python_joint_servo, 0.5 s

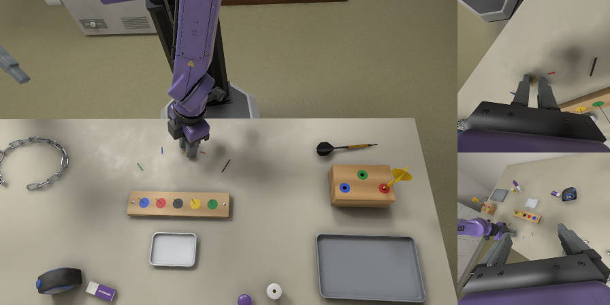R joints 139 109 59 135 79 73 -8, 439 -290 282, 59 50 -64, 42 -86 -29, 94. L joints 130 -17 23 103 9 -14 -36, 455 -9 15, 13 -23 -97, 88 47 1, 21. Torso joints 756. Camera 805 107 701, -42 -2 -91, 12 99 -8
right.servo_j([2.433, 1.896, 1.035, 2.364, 1.383, 1.282, -0.137])
right.gripper.move(0.094)
left.servo_j([2.266, -0.303, 0.402, 1.799, 0.151, -0.252, -0.630])
left.gripper.move(0.021)
torso.move(0.756)

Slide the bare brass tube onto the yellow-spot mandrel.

right.servo_j([2.433, 1.894, 1.034, 2.363, 1.384, 1.281, -0.136])
left.servo_j([2.262, -0.304, 0.401, 1.796, 0.151, -0.252, -0.630])
left.gripper.move(0.000)
